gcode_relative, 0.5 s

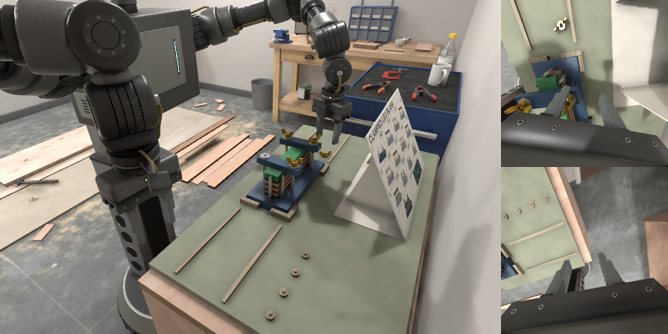R 439 -387 257, 0 0 -100, -20 -98 0, 50. L 582 211 179, 0 0 -100, 89 -45 0, 55. Base. Camera 752 -627 600, -40 74 -54, 89 46 -2

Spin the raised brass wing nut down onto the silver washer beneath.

T1 G91 G1 X0.1 Y-0.3 Z-0.2
T2 G91 G1 X-40.3 Y-18.0 Z-1.1 A0.0 B0.0 C0.0 S54.0
